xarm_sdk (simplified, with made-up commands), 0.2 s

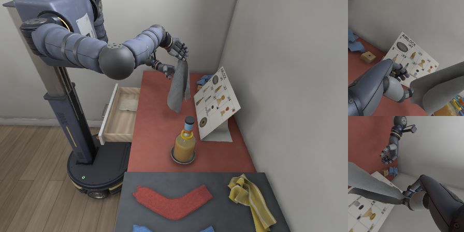R 567 11 1159, 78 3 -63, -15 98 -14, 0, tips 14 42 124, 22 50 126, 4 48 126, -13 47 121, -27 49 109. L 531 159 961, 35 -91 -21, -94 -35 0, 30, tips 15 -24 124, 21 -69 125, 4 -69 125, -13 -69 122, -28 -71 109. Base. Camera 492 -847 1572, 5 73 -69, 100 1 8
right.set_servo_cartesian([566.8, 11.1, 1158.8, -167.6, 50.1, -161.8])
right.set_gripper_position(0)
right.move_thumb(13.7, 42.2, 124.5)
right.move_index(22.1, 50.0, 125.6)
right.move_middle(3.8, 48.3, 125.6)
right.move_ring(-12.8, 47.1, 121.4)
right.move_little(-27.2, 48.7, 108.8)
left.set_servo_cartesian([531.5, 158.9, 961.3, 179.5, -77.8, -68.7])
left.set_gripper_position(262)
left.move_thumb(15.1, -24.3, 124.0)
left.move_index(21.0, -68.9, 125.3)
left.move_middle(4.0, -69.0, 125.2)
left.move_ring(-12.8, -69.5, 121.5)
left.move_little(-28.0, -70.9, 109.3)
base.move(0.0, 0.0, 0.0)

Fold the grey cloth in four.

right.set_servo_cartesian([569.6, 10.8, 1159.6, -167.8, 54.6, -167.0])
right.move_thumb(16.5, 58.0, 118.8)
right.move_index(19.5, 39.1, 121.5)
right.move_middle(4.5, 43.6, 123.6)
right.move_little(-27.1, 48.7, 108.8)
left.set_servo_cartesian([531.5, 159.0, 961.2, 179.4, -77.8, -68.7])
left.move_thumb(14.8, -23.9, 124.3)
left.move_index(21.1, -68.8, 125.5)
left.move_middle(4.1, -69.6, 125.1)
left.move_ring(-13.0, -69.6, 121.5)
left.move_little(-28.0, -71.0, 109.3)
base.move(0.2, 0.0, 0.0)
